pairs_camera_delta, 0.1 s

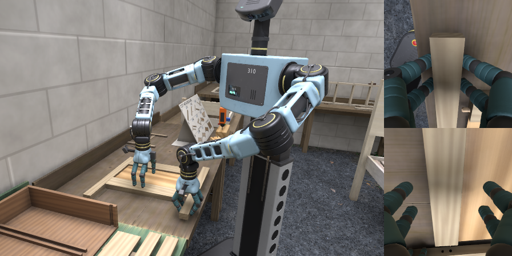R -198 203 1048, -3 93 37, 26 -35 90, 88, tips 19 -52 131, 19 52 131, -19 51 131, -19 -52 131. L -18 297 937, -4 94 33, -96 -12 24, 26, tips 18 20 129, 19 -22 130, -19 -22 131, -19 20 130. Base. Camera 1376, 4 -95 -31

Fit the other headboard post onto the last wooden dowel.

R: position x=+0 y=+0 z=+0 grip=+1 thumb thumb_x=+0 thumb_y=+0 thumb_z=+0 index index_x=+0 index_y=+0 index_z=+0 middle middle_x=+0 middle_y=+0 middle_z=+0 ring ring_x=+0 ring_y=+0 ring_z=+0 | L: position x=-6 y=+7 z=+3 rotation rx=+0.3 ry=-0.1 rz=-0.1 grip=-15 thumb thumb_x=+0 thumb_y=-36 thumb_z=-21 index index_x=+0 index_y=+53 index_z=-48 middle middle_x=+0 middle_y=+53 middle_z=-49 ring ring_x=+0 ring_y=-50 ring_z=-43 | base forward=+0 left=+0 turn_left=+0.0
